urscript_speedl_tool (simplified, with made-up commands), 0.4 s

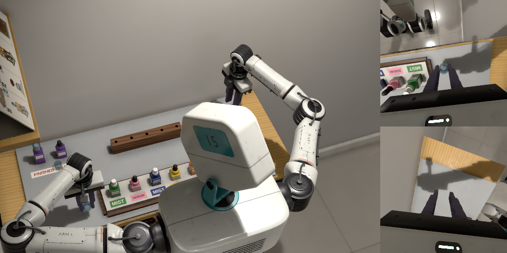R 262 1569 1284, 0 100 0, 49 0 -87, 36. L -244 1650 875, 0 100 0, -94 0 -35, 26. Base. Camera 1728, 5 80 60, 100 -7 0

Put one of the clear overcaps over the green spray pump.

right: speedl(in_tool([0.000, 0.000, 0.000, 0.00, 0.00, 0.00]), a=5)
right: rq_move(184)
left: speedl(in_tool([-0.051, -0.142, -0.148, 0.00, -0.01, 0.00]), a=5)
left: rq_move(222)
set_base([0.000, 0.000, 0.000])
